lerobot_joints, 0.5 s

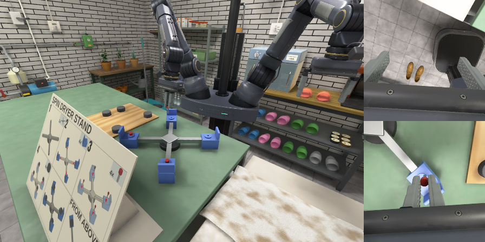R joints 7 18 23 121 -46 47 58, 400 -179 942, 18 -5 -98, -20 -98 1, 12. L joints 0 1 -16 99 -20 75 -13, 361 384 1067, 0 0 -100, 0 -100 0, 110. Torso joints 504. Base. Camera 1032 156 1250, -81 -34 -48, -39 92 2
{"right_j1.pos": 7.5, "right_j2.pos": 18.5, "right_j3.pos": 23.3, "right_j4.pos": 121.4, "right_j5.pos": -45.9, "right_j6.pos": 46.7, "right_j7.pos": 58.0, "right_grip.pos": 11, "left_j1.pos": 0.5, "left_j2.pos": 1.0, "left_j3.pos": -16.4, "left_j4.pos": 98.9, "left_j5.pos": -19.6, "left_j6.pos": 75.0, "left_j7.pos": -12.6, "left_grip.pos": 100, "t1.pos": 503.7, "forward.pos": 0.0, "left.pos": 0.0, "turn_left.pos": 0.0}

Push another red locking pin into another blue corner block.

{"right_j1.pos": 6.3, "right_j2.pos": 20.4, "right_j3.pos": 23.5, "right_j4.pos": 124.1, "right_j5.pos": -49.4, "right_j6.pos": 44.5, "right_j7.pos": 63.8, "right_grip.pos": 0, "left_j1.pos": 0.5, "left_j2.pos": 1.0, "left_j3.pos": -16.4, "left_j4.pos": 98.9, "left_j5.pos": -19.6, "left_j6.pos": 75.0, "left_j7.pos": -12.6, "left_grip.pos": 100, "t1.pos": 503.6, "forward.pos": 0.0, "left.pos": 0.0, "turn_left.pos": 0.0}
